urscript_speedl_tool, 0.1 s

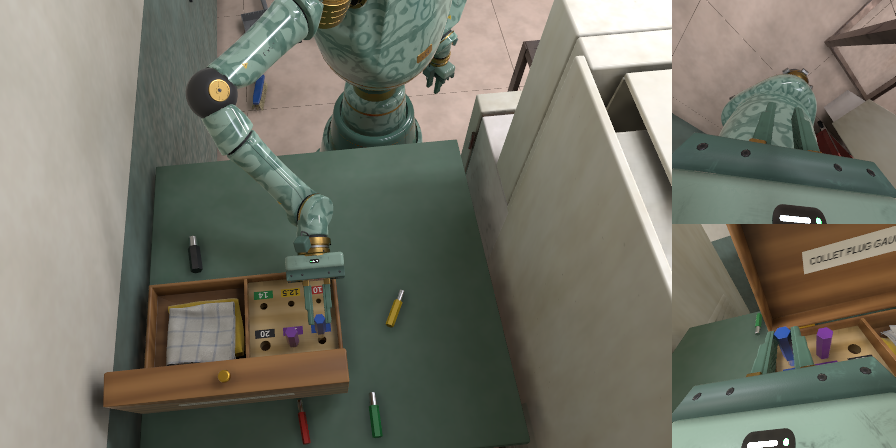R -56 1113 432, 8 34 -94, -100 0 -9, 21. L 281 1520 1378, 0 100 1, 63 1 -78, 24. Base. Camera 2086, -2 87 50, 100 2 0

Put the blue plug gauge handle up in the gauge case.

speedl(in_tool([-0.004, 0.001, 0.015, 0.00, 0.00, 0.00]), a=5) # right
rq_move(255) # right
speedl(in_tool([0.000, 0.000, 0.000, 0.00, 0.00, 0.00]), a=5) # left
rq_move(200) # left
set_base([0.000, 0.000, 0.00])
